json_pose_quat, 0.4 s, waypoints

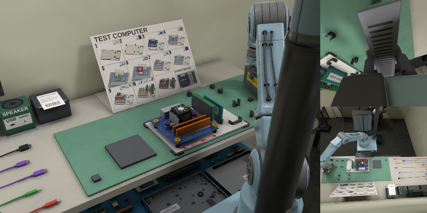R 513 -425 87, 0 1 -100, -35 -94 -1, 40. Base. Camera -258 515 625, 73 -47 -50, -55 -84 -2
{"arm": {"position": [0.513, -0.425, 0.087], "rotation": [0.003, -0.985, 0.175, 0.000], "gripper": 0.040}, "base": [0.000, 0.000, 0.000]}

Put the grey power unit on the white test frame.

{"arm": {"position": [0.494, -0.353, 0.120], "rotation": [0.001, -0.992, 0.123, 0.000], "gripper": 0.030}}
